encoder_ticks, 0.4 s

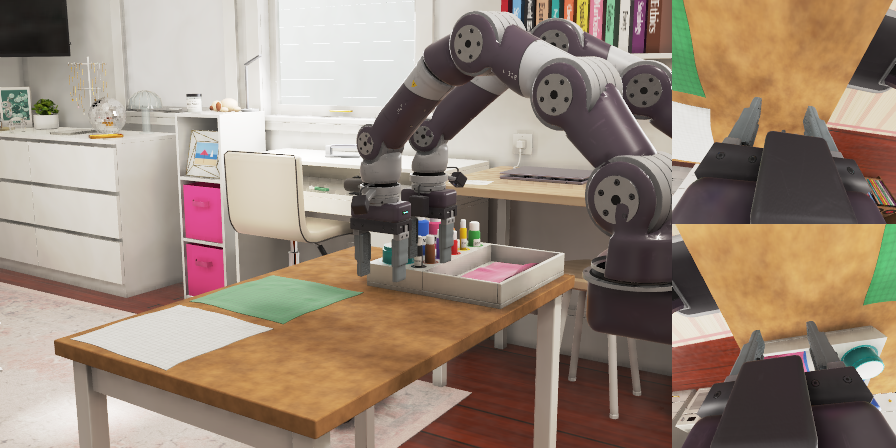R joints -14 42 9 81 0 48 -77, 525 -74 109, 0 0 -100, 100 1 0, 62. L joints -12 38 15 79 0 48 -77, 522 91 110, 0 -1 -100, -100 -1 0, 62. Torso joints 589. Base. Camera -251 1252 465, 59 -79 -19, -80 -60 -2
1893,2524,2150,2969,2051,2596,1173,62,1909,2476,2222,2946,2051,2591,1168,62,589,0,0,2048

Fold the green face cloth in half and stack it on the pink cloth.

1893,2532,2147,2961,2051,2601,1174,62,1911,2483,2220,2939,2052,2595,1166,62,589,9,10,2048
